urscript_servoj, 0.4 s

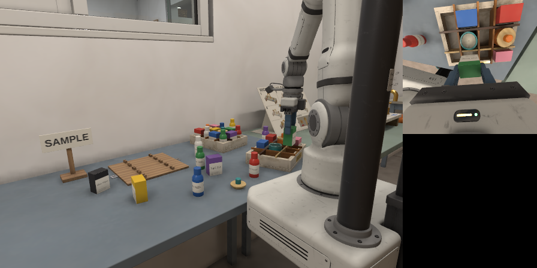R joints 31 3 139 1 38 -56, 334 -161 135, 1 0 -100, 42 -91 0, 47. Torso joints 520. Base. Camera -288 583 368, 83 -49 -25, -51 -86 -3
servoj([0.5359, 0.0582, 2.4239, 0.0104, 0.6567, -0.9812])
rq_move(146)
set_torso([0.520])
set_base([0.000, 0.000, 0.0000])

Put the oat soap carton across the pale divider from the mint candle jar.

servoj([0.5354, 0.2020, 2.4745, 0.0134, 0.4609, -0.9848])
rq_move(169)
set_base([0.000, 0.000, -0.0003])
